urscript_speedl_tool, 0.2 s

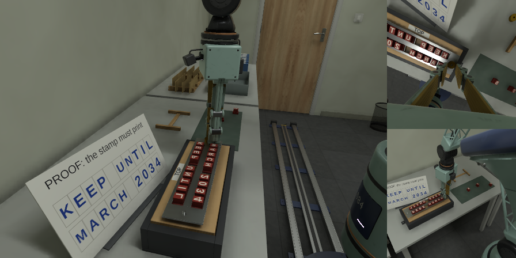R 63 305 610, 0 100 0, -9 0 100, 28. Base. Camera 413, 1 43 90, 100 -3 0

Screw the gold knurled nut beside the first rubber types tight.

speedl(in_tool([-0.005, 0.020, 0.000, -0.03, 0.00, -1.48]), a=5)
rq_move(197)
set_base([0.000, 0.000, 0.00])
